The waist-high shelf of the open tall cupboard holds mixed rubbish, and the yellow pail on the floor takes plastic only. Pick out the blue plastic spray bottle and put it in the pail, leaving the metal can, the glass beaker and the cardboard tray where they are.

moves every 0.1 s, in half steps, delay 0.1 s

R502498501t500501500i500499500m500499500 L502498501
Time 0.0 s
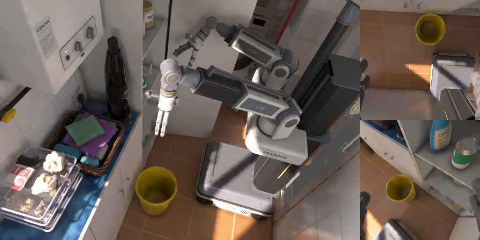C551 R528727539445574461454513588126t500425646i512574647m488574647e584688556 L507706415499600499525501597126t500575645i512426647m488426647e530655421

R496498498499500502500t500509500i500491500m500491500
R490500497499502506500t500512500i500488500m500488500
R477502492499506511500t500511500i500489500m500489500
R465502490499508515500t500508499i500490499m500490499
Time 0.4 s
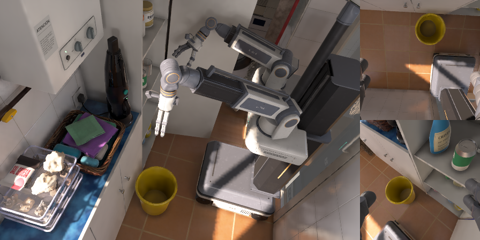C551 R524728538441571461456511589107t500437646i512561647m488561647e583690555 L507706415499600499525501597126t500575645i512426647m488426647e530655421

R450504487498512521500t500507500i500489500m500489500
R441506484498514529500t500506500i500489500m500489500 L503496499
R436506479498516533500t500506500i500488500m500488500
R435506481498518533500t500507500i500489500m500489500
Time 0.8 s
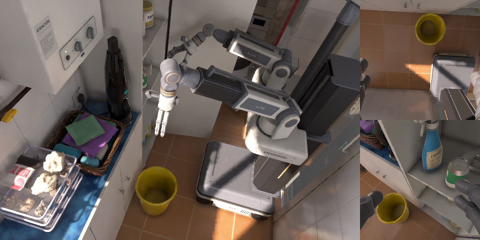C551 R513729535427559466462506592089t500444646i512550647m488550647e581696550 L507706415499600499525501597126t500575645i512426647m488426647e530655421

R438506480495520534500t500508500i500496500m500496500
R441506479497520535500t500508500i500496500m500496500
R446508478498520533500t500508500
R450508480498522533500i500492499m500492499
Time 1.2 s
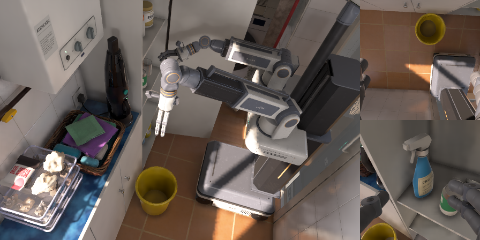C551 R500730531411540476474500597073t500453646i512543647m488543647e578706542 L507706415499600499525501597126t500575645i512426647m488426647e530655421

R453510477497524530500t500500499i500499500m500499500
R459510475497524530500t500500499i500499500m500499500
R461510472498526529500t500501500i500503500m500503500
R464510469499528527500
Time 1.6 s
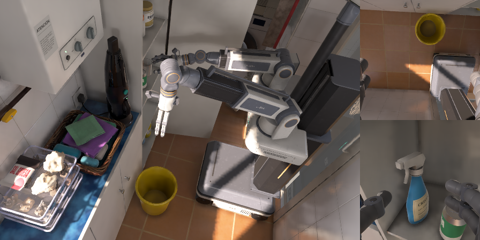C551 R490732527402520491491498600069t500455645i512541647m488541647e574718531 L507706415499600499525501597126t500575645i512426647m488426647e530655421

R467508464499528522500
R471510462499528520500
R475510462499526515500 L502498501
R480506462501520512500
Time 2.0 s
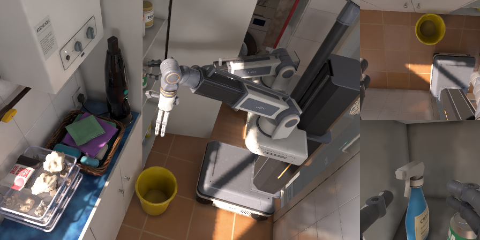C551 R483734519401506510510499599069t500456646i512542646m488542646e568726516 L507706415499600499525501597126t500575645i512426647m488426647e530655421

R488502468501514507500
R492500477499508506500
R498498487500504504500
hold
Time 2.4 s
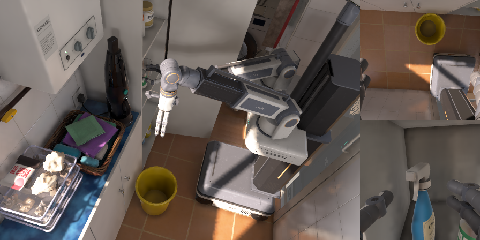C551 R481735514402501518518500598069t500456646i512542646m488542646e565729509 L507706415499600499525501597126t500575645i512426647m488426647e530655421

hold
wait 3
R501494503
hold
hold
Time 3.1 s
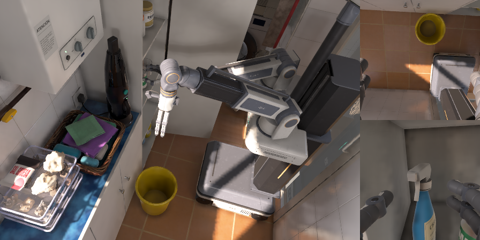C551 R481735514402501517517500598069t500456646i512542646m488542646e565729509 L507706415499600499525501597126t500575645i512426647m488426647e530655421

Rt500501500i500499500m500499500
R488496505500502500500t500503500i500498500m500498500
R471496507t500509499i500493500m500493500
R459496509t500503500i500497500m500497500
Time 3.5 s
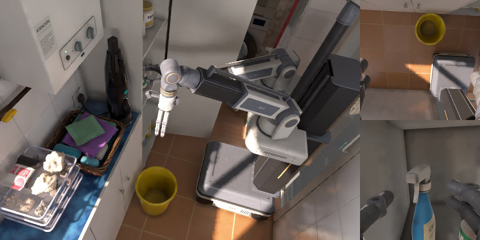C551 R478734515402502518518500598064t500459645i512540646m488540646e562729509 L507706415499600499525501597126t500575645i512426647m488426647e530655421

R453496511t500510499i500492500m500492500
R450494512498502499500t500499500i500500501m500500501
R449494511t500500501i500499500m500499500
R453496511t500498500
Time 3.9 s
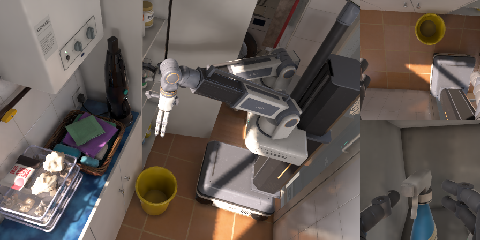C551 R467734517402502519519500598056t500463645i512537647m488537647e552728510 L507706415499600499525501597126t500575645i512426647m488426647e530655421

R460496510
R471496507t500506499i500495499m500495499
R482496504t500502500i500497500m500497500
R492496502t500508499i500494499m500494499
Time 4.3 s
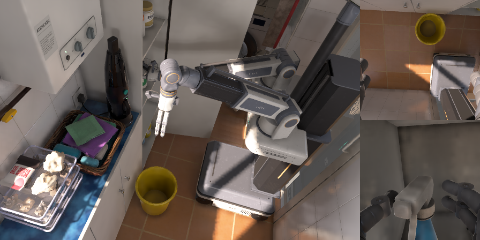C551 R461734519402502519519500598051t500466645i512534646m488534646e545729511 L507706415499600499525501597126t500575645i512426647m488426647e530655421

Rt500499500i500500501m500500501
hold
Rt500504501i500496501m500496501
Rt500504501i500495500m500495500
Ri500494500m500494500
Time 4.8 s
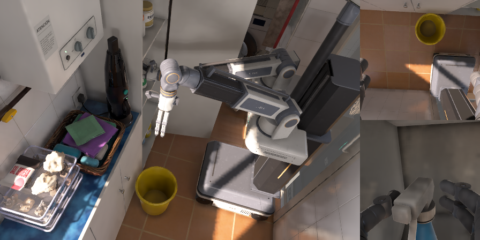C551 R460734519402502519519500598042t500470646i512530647m488530647e544728511 L507706415499600499525501597126t500575645i512426647m488426647e530655421

Rt500505500i500494500m500494500
Rt500506500i500494500m500494500
Ri500494500m500494500
Rt500505500i500494500m500494500
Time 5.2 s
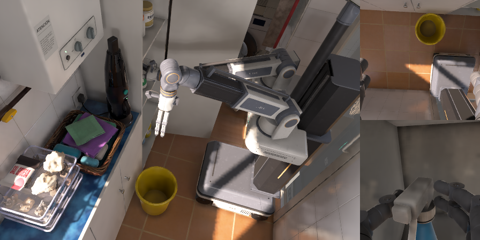C551 R460734519402502519519500598031t500475646i512524647m488524647e544728511 L507706415499600499525501597126t500575645i512426647m488426647e530655421

Rt500505500i500494500m500494500
Rt500505500i500494500m500494500
Rt500500499i500494500m500494500
Rt500502499i500498499m500498499
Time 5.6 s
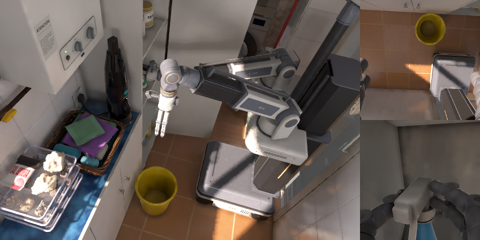C551 R460734519402502519519500598024t500477646i512519648m488519648e545728511 L507706415499600499525501597126t500575645i512426647m488426647e530655421

Rt500512496i500492497m500492497
Rt500523491i500485494m500485494
Rt500528487i500479491m500479491
R502494501t500526488
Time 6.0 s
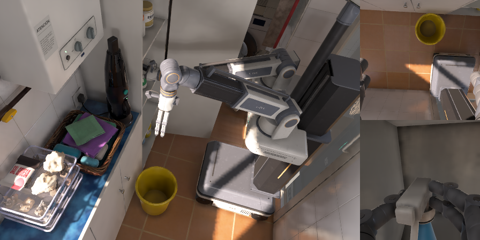C551 R460734519402502519519500598020t500481645i512518647m488518647e544728511 L507706415499600499525501597126t500575645i512426647m488426647e530655421

R502488501i500478491m500478491
R502480501t500524489
R502474501
R504476500
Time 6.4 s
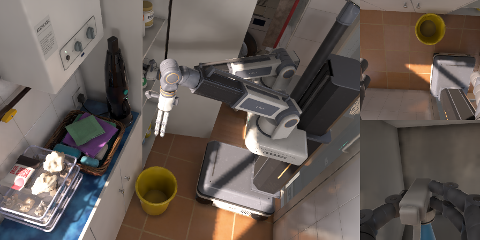C551 R460731519402502519519500598019t500482644i512518647m488518647e544726511 L507706415499600499525501597126t500575645i512426647m488426647e530655421

R504482500
hold
hold
hold
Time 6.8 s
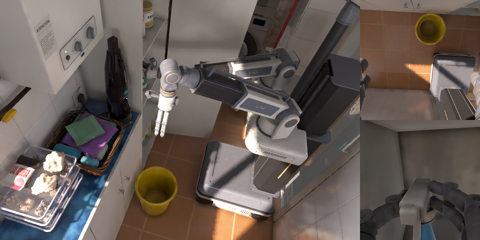C551 R460730519402502519519500598019t500482644i512518647m488518647e545725511 L507706415499600499525501597126t500575645i512426647m488426647e530655421

hold
R514494499501502503500
R529492497
R548490494
